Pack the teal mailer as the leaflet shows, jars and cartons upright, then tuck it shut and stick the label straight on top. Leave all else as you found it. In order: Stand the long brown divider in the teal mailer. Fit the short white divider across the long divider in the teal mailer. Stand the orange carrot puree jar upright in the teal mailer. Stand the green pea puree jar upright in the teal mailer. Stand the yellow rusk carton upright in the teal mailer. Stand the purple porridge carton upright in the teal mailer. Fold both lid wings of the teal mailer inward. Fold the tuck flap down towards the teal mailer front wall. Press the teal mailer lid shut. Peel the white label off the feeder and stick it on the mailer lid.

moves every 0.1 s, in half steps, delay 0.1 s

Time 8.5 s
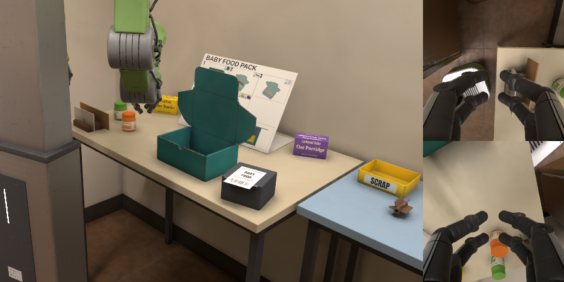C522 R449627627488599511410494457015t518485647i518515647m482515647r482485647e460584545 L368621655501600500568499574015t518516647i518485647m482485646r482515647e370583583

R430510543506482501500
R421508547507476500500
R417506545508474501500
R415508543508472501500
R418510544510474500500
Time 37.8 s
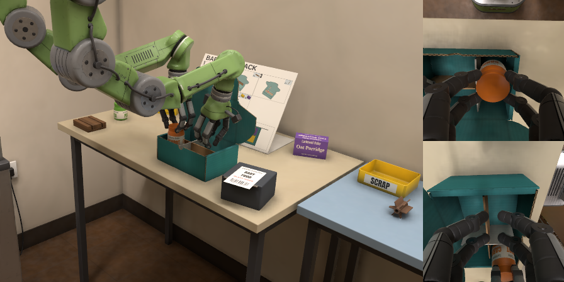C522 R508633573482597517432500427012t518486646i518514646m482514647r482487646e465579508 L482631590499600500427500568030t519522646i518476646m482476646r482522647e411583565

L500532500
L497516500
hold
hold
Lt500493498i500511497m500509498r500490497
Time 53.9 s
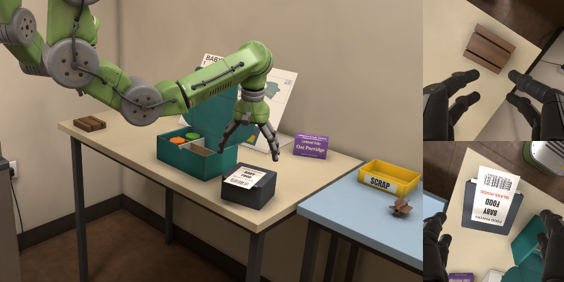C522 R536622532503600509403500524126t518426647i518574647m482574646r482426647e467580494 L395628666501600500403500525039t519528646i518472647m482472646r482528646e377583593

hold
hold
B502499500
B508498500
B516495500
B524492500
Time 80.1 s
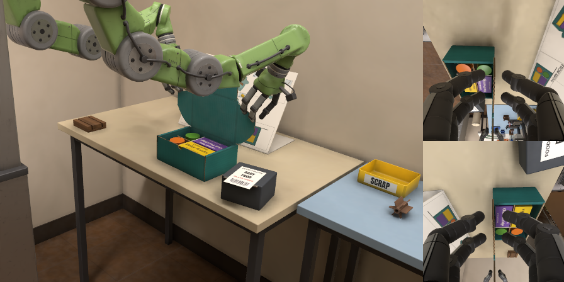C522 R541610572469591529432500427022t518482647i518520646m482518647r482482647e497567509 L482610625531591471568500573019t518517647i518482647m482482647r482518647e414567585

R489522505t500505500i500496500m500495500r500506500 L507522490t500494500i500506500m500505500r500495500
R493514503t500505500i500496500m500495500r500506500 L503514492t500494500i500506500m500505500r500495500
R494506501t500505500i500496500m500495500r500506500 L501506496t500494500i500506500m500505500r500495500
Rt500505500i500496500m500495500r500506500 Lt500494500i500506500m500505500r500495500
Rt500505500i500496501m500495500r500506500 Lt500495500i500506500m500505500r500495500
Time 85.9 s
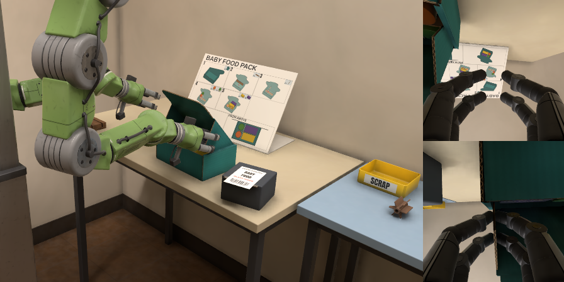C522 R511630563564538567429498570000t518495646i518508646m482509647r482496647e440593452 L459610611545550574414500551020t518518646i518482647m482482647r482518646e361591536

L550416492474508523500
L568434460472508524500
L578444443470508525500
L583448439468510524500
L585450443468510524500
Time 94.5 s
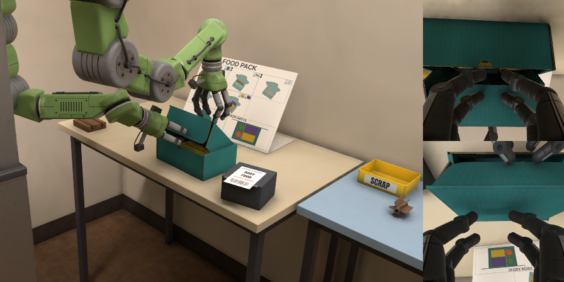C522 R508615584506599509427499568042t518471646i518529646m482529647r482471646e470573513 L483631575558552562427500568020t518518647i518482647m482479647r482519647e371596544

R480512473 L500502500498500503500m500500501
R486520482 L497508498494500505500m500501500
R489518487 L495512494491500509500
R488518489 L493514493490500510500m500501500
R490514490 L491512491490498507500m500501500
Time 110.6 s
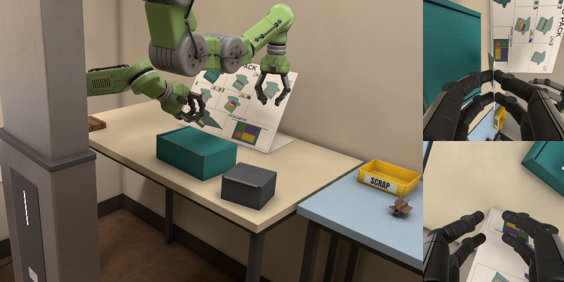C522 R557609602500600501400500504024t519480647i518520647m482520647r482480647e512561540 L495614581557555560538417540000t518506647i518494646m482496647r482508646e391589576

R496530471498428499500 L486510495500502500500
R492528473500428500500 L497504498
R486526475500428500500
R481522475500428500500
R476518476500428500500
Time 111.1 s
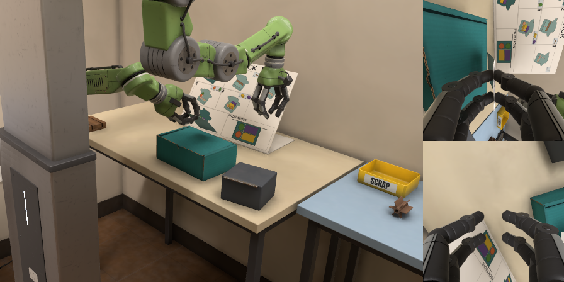C522 R555616595500600501416500446024t519480647i518520647m482520647r482480647e509563535 L494615581558556560538417540000t518506647i518494646m482496647r482508646e389588577

R473516476500428497500
R471516479500430497500
R468514480500430500500 L500500497
R468512480500428500500e478494475 Le501502498
R466510479500428500500
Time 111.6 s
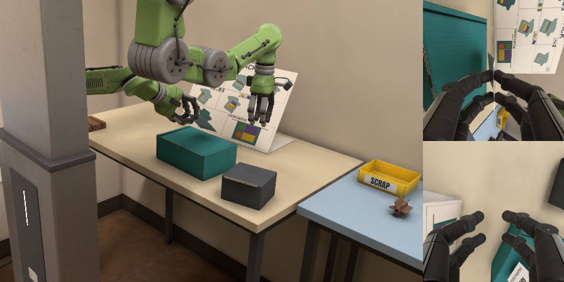C522 R548620590501600501468501405024t519480647i518520647m482520647r482480647e503566528 L493616581558556560538417540000t518506647i518494646m482496647r482508646e389588577

R462508481498428499500
R459506481498428499500
R458506480500428500500
R455508481500430500500
R453508480500434500500e475508473
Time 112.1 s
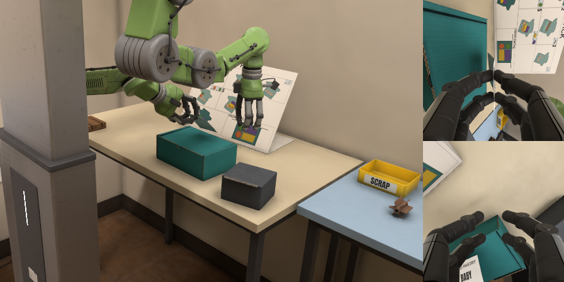C522 R536623584501600501540501408024t519480647i518520647m482520647r482480647e494565519 L493615581558556560538417540000t518506647i518494646m482496647r482508646e389589577

R453506480498438499500e476512471
R461506482498452499500e480512476
R469504485499468502500e485514482 Le500500500
R481502492499484502500
hold
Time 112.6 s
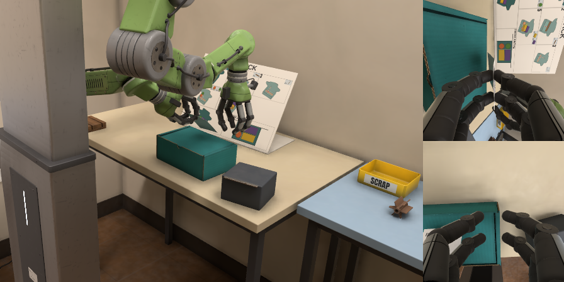C522 R527624581501600501572500431024t519480647i518520647m482520647r482480647e489568513 L493615581558555560538417540000t518506647i518494646m482496647r482508646e389589577

R500500500500500500500
Lt500487493m500515492r500484492
L498500499
L498512499
R496500499 L498524499
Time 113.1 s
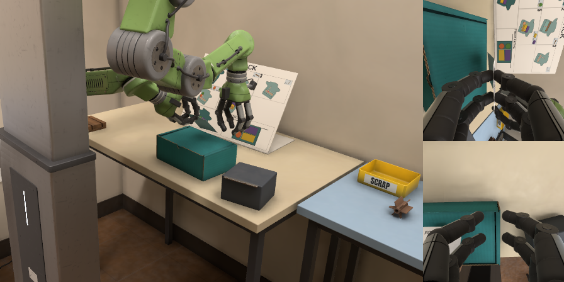C522 R527624581501600501572500431024t519480647i518520647m482520647r482480647e489568513 L494616581558556560538417540000t518505647i518494646m482496647r482508646e389589577

R475502512 L498528499499500502500
R453506526 L497530498497502505500
R438508537 L495528497491502509500
R431512539502500501500 L493528493485500514500
R429520531 L493526493481500516500
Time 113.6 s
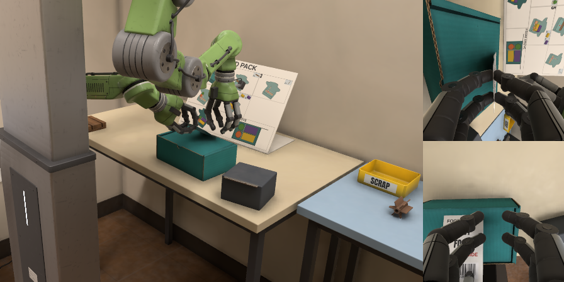C522 R517626587501600501572499431024t519480647i518520647m482520647r482480647e488569515 L493624580555561557543421543000t518505647i518494646m482496647r482508646e388590576

R433528519 L495526494481500516500
R448530505 L498526496484500516500
R465530495 L500526497485500514500
R481528492 L500516497490500510500
R492522494
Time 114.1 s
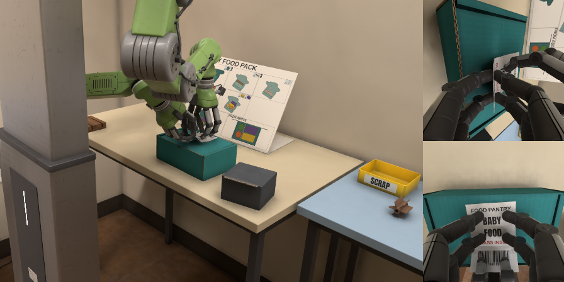C522 R503634590501600501572500431024t519480647i518520647m482520646r482480647e485573514 L492632579545576546553436555000t518505647i518494646m482496647r482507646e391590572

R495512497
hold
R498510496
Rr500499500
Ri500499501 L498496499t500490495i500511495m500512494r500488494
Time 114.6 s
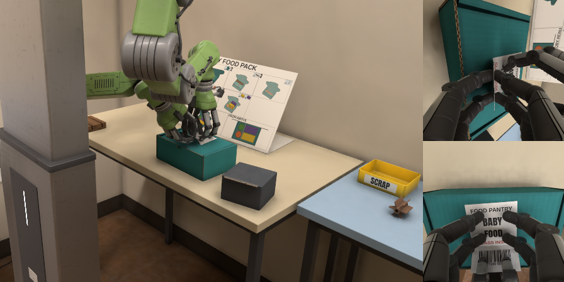C522 R503635590501600502572500431025t519480646i518521646m482520646r482481646e485574514 L492632579544577546554436555000t518505647i518494646m482496647r482507646e391590572

R498512496 L500496500t500497498i500504498m500504498r500496498
R498516496 Lt500501500i500499500m500499500r500501500
L500496500t500501500i500499500m500499500
Rm500499501 Lt500502500i500498500m500499500r500502500
Rr500499501 L500498503t500503500i500498500m500498500r500502500
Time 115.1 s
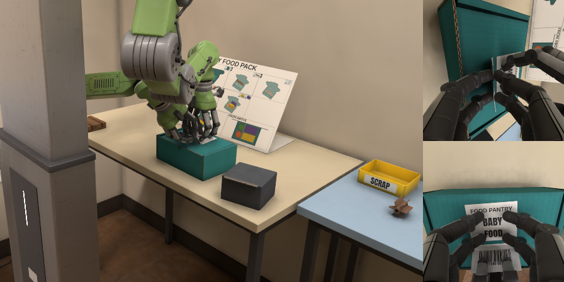C522 R503635590502600502572500430025t519480646i518521646m482520646r482480646e485574514 L492632579545577546553436555000t518507647i518492647m482493647r482509646e391590572

Ri500498501 Lt500506500i500495499m500493499r500506500
Rt499500501 Lt500511500i500488499m500488499r500511500
Rr500498501 L500498500t500515500i500480499m500484499r500516500
Lt500514500i500478499m500485500r500515500
L498496499i500481498m500489500r500509500
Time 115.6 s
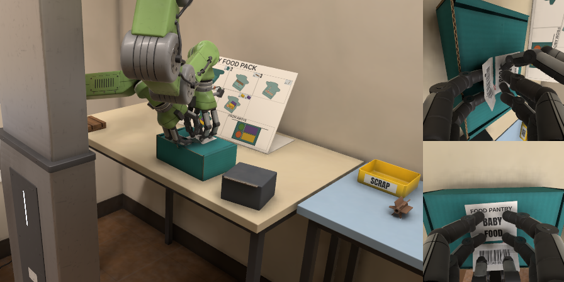C522 R503635590502600502572500430024t518480647i518521647m482520647r482480647e485574514 L493632580545576546553436555031t518523647i518475647m482478647r482524646e391590572

Li500486498m500493500r500503500
L493494495
Lm500499500
Rt500499500i500498501 L492496494i500493500m500501500
Li500494500m500502500
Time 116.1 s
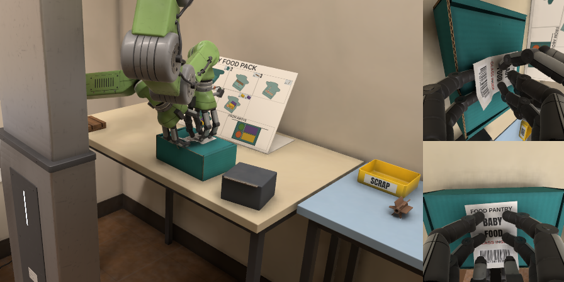C522 R502635590502600502572500430024t518480647i518520647m482520647r482480647e485574514 L492631580545576547553435554043t518527647i518468646m482471647r482527646e391590572

Rt501499500 L493496495i500496500
Li500498501
Rr500499500 Li500500501m500500499
Li500502501
Li500503501m500499499
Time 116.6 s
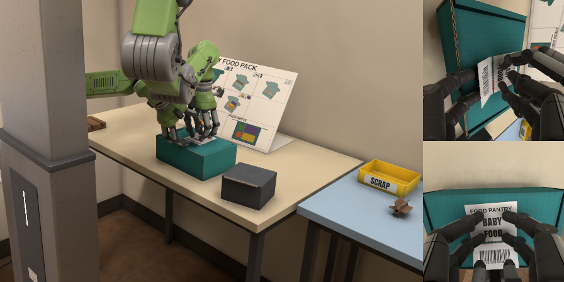C522 R503635590502600502572500430024t519480647i518520647m482520647r482480647e485574514 L492631579545576547553435555044t518527647i518466646m482474647r482527646e391590572

Lt500504500i500500501m500495499r500503500
L496500495i500501500m500493499r500504500
L491500491i500501500m500493499
Rt500501500 L488498489m500497500
L486500488i500501500
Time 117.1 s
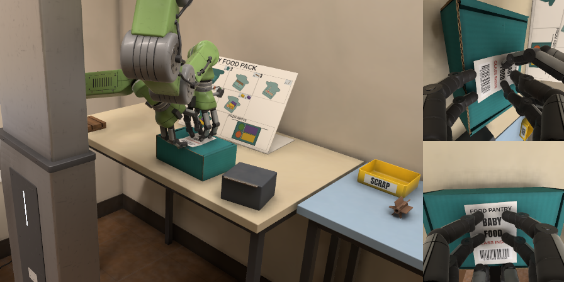C522 R502635590502600502572500430024t519480647i518520647m482519647r482479647e485574514 L490630577545576546553436555046t518531647i518468647m482468646r482530646e390590573

Rm500501500 L484500484m500501501
L481500482
R496510495 L472498478
R492502490497498505500r500500501 L460494477
R484494481t499500500 L443490480
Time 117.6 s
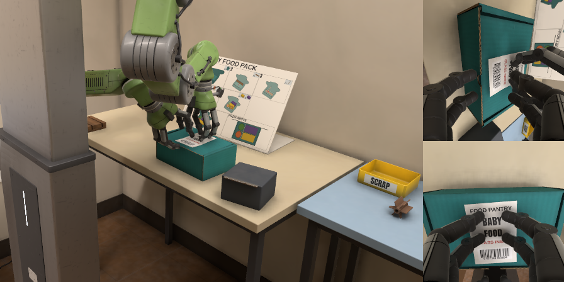C522 R502635590501600501572500431022t519480647i518518647m482520647r482479647e485574514 L483630572545576546553436555046t518531647i518469647m482469647r482531646e387588578

R475490473i500501500r500501500 L433486487
R468494465i500502500 L429482511
R468504463 L430478534
R478514475t501500500i500501500 L437476544500500500500
R489518488 L445478544
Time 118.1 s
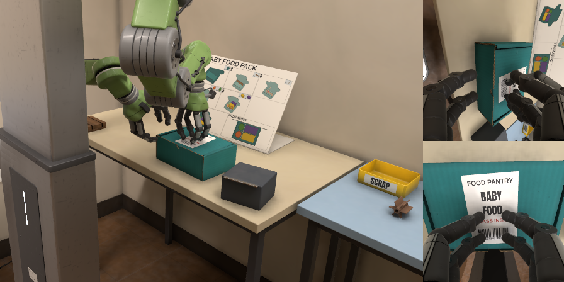C522 R495634582500600501572500431023t518480647i518520647m482520647r482480647e483574507 L467625576545577546553436555046t518531647i518469647m482469647r482531646e377582589

R496518495 L454484538
R498520496 L465488529
R499520494t500499500m500499500 L481494516
R499518494r500499500 L495498507
R499510494 Le497514498
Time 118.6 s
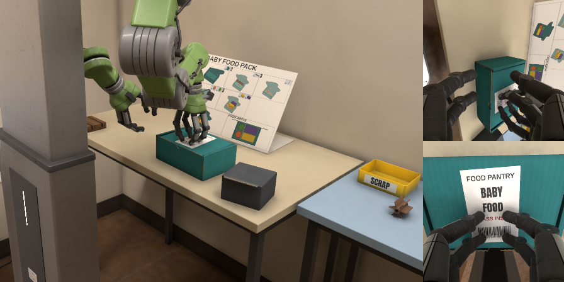C522 R495635582501600502572500431024t519481646i518520646m482521646r482481646e482575505 L457622583545577546553436555046t518531647i518469647m482469647r482531646e364573594

R501498496
R512478494
R529458491
R551454480
R572460467
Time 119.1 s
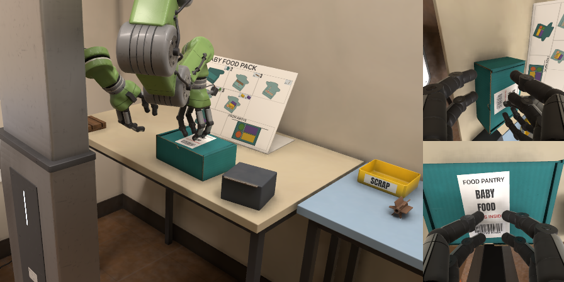C522 R500628580500600501572501431024t519480646i518520647m482520646r482480647e483572504 L458622584545577546553436555046t518531647i518469647m482469647r482531646e364574594

R588466459
R594472456498500499500e506490495
R591474457e509500501 Le500500500
R584476461e511500505
R569480468e510494507
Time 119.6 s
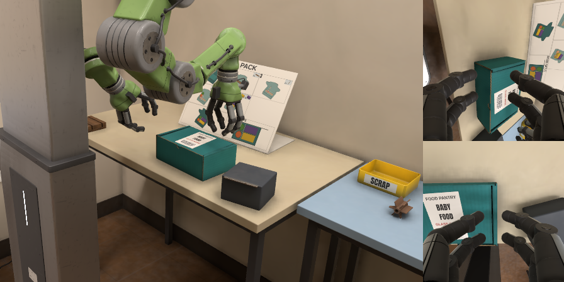C522 R522621570499600501572501431024t519480646i518520647m482520646r482480647e484570503 L458622584545577546553436555046t518531647i518469647m482469647r482531646e364574594

R552484475e510494507
R529492483
R509498494
hold
hold
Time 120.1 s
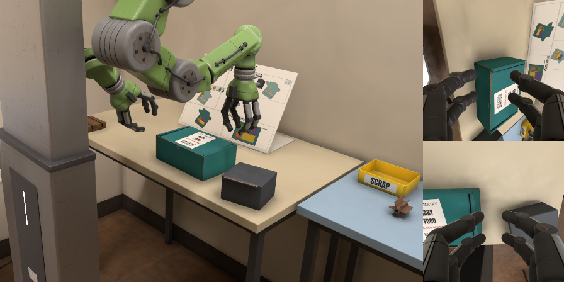C522 R531618566500600500572500431024t519480646i518520647m482520646r482480647e486569504 L458622584545577546553436555046t518531647i518469647m482469647r482531646e364573594

hold
hold
L501500498
R501502498 Le499510494
hold
hold
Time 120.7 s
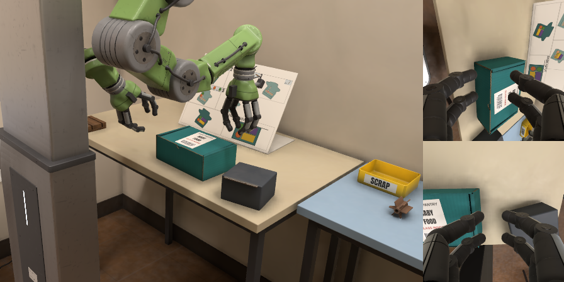C522 R531619566500600500572500431024t519480646i518520647m482520646r482480647e486569504 L458622584545577546553436555046t518531647i518469647m482469647r482531646e364574594

hold
hold
hold
hold
hold
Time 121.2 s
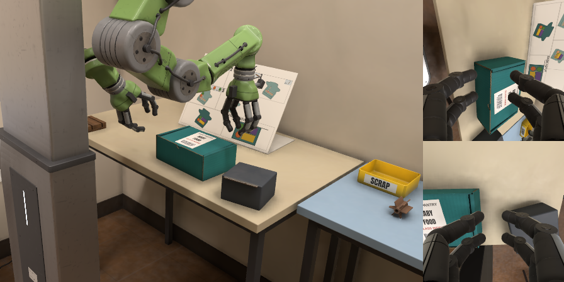C522 R531619566500600500572500431024t519480646i518520647m482520646r482480647e486569504 L458622584545577546553436555046t518531647i518469647m482469647r482531646e364574594

hold
hold
hold
hold
hold
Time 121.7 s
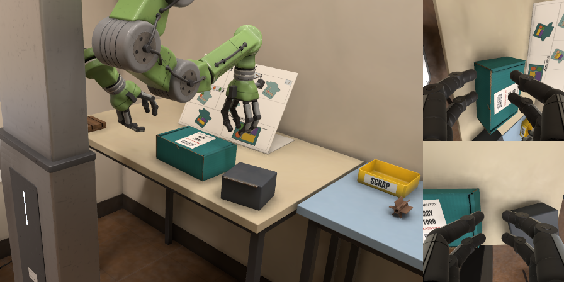C522 R531619566500600500572500431024t519480646i518520647m482520646r482480647e486569504 L458622584545577546553436555046t518531647i518469647m482469647r482531646e364574594

done
